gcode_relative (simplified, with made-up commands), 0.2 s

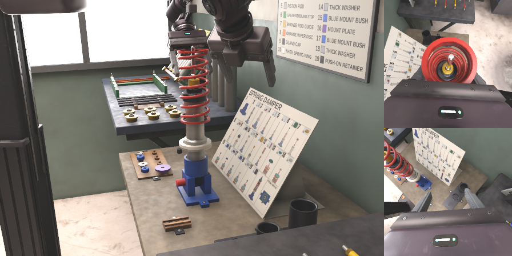R 546 -315 411, 29 52 -80, 87 -49 0, 83. L 431 -34 380, 17 -63 -75, -97 -26 0, 84. Base. Camera 424 -1137 575, 0 95 -31, 100 -1 -3

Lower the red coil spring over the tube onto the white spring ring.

T1 G91 G1 X-1.5 Y0.7 Z1.0
T2 G91 G1 X-1.3 Y0.7 Z-12.6 A0.0 B-0.1 C0.0 S72.6
